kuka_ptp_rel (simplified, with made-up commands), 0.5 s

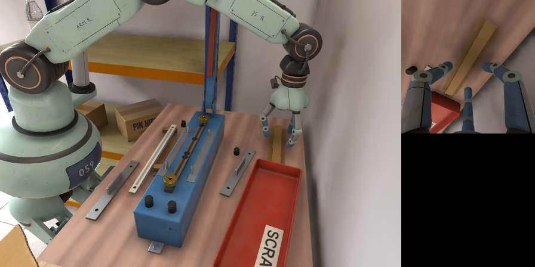R joints -17 43 66 -3 61 15, 579 187 45, 0 0 -100, 100 6 0, 65, tips 0 -42 150, 35 20 149, -34 20 149. Torso joints 208. Base. Camera 570 -490 453, -28 79 -54, 94 33 1

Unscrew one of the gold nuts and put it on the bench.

PTP_REL {A1 -0.11, A2 -1.54, A3 -0.44, A4 0.03, A5 1.95, A6 1.00}
GRIP(43.9)
SET_thumb({thumb_x 0.0, thumb_y 9.6, thumb_z -1.6})
SET_index({index_x -6.4, index_y -3.8, index_z -0.8})
SET_middle({middle_x 5.4, middle_y -3.0, middle_z -0.6})
